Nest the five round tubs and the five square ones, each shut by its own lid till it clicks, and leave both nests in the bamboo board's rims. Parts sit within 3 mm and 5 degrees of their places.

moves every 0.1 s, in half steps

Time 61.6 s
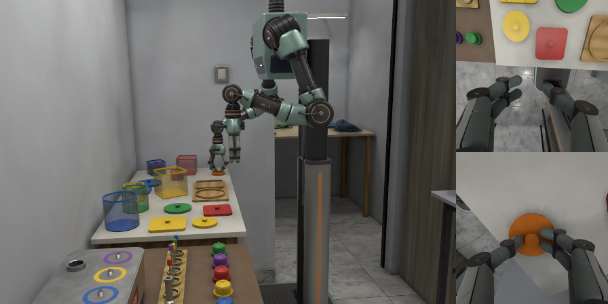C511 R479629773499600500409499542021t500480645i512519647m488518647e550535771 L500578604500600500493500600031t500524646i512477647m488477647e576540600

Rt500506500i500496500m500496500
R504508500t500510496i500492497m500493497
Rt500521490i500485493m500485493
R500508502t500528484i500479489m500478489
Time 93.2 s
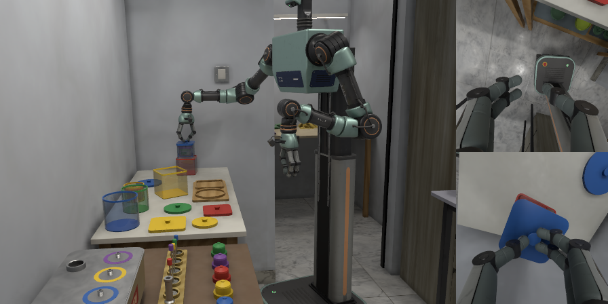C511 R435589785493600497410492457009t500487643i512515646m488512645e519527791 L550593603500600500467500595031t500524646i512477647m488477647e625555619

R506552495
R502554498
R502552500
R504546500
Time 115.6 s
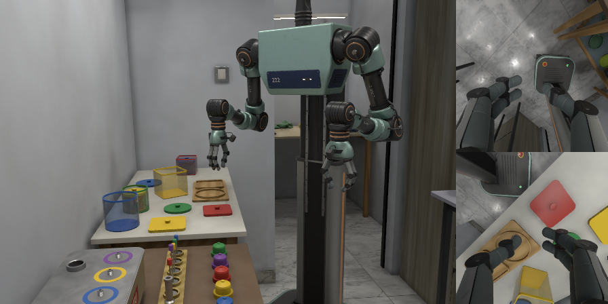C511 R485593638500600500443500418031t500475645i512523647m488523647e527555703 L583593553500600500425500566031t500524646i512477647m488477647e640555604

hold
R500500500
hold
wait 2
R480508498500492500500
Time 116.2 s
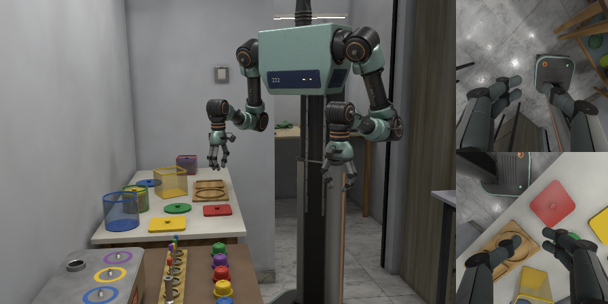C511 R485593638500600500443500418031t500475645i512523647m488523647e527555702 L583593553500600500425500566031t500524646i512477647m488477647e640555604

R455516497500484500500
R431526496500474500500
R413532496500466500500
R407534494498464500500
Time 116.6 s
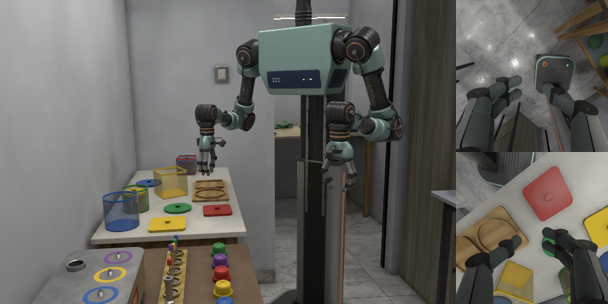C511 R471599637500600501460501408031t500475645i512523647m488523647e509552705 L583593553500600500425500566031t500524646i512477647m488477647e640555604

R409536492498464500500
R407536492500464500500
R407534492500464500500
R411532492498464502500
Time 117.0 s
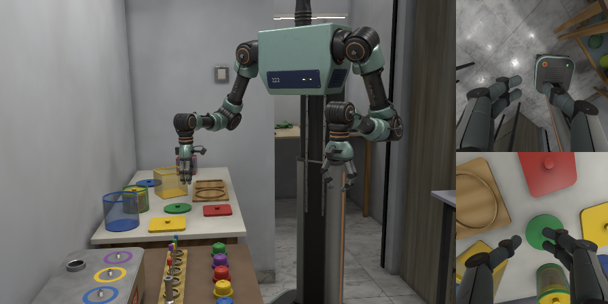C511 R452606636501600500483501402031t500475645i512523647m488523647e494550701 L583593553500600500425500566031t500524646i512477647m488477647e640555604

R415532493498466502500
R437524495500474502500
R459514497500482502500
R482506500
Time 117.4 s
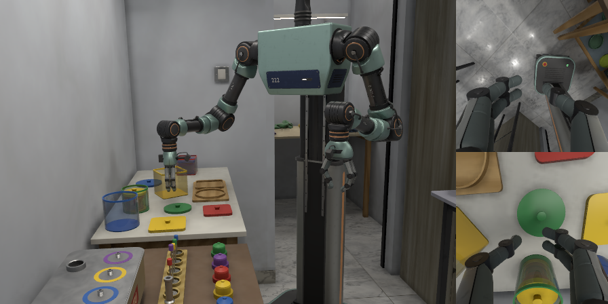C511 R436612634500600500505500400031t500475645i512523647m488523647e487550694 L582593553500600500425500566031t500524646i512477647m488477647e640555604

R496500500
hold
hold
R482486500
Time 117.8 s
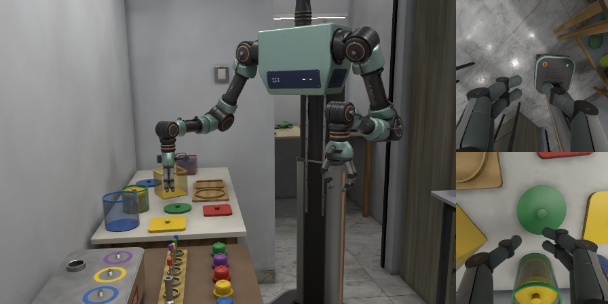C511 R434613634500600500507500400031t500475645i512523647m488523647e487550694 L583593553500600500425500566031t500524646i512477647m488477647e640555604

R458470499
R431460496500498500500
R413456494
R401462493
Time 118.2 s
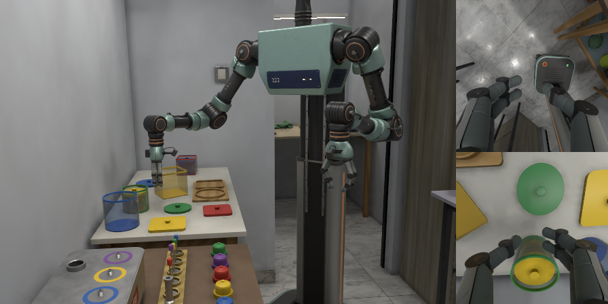C511 R420605633500600500508500400031t500475645i512523647m488523647e477546689 L583593553500600500425500566031t500524646i512477647m488477647e640555604

R399474493
R409492496
R429508496
R462528498
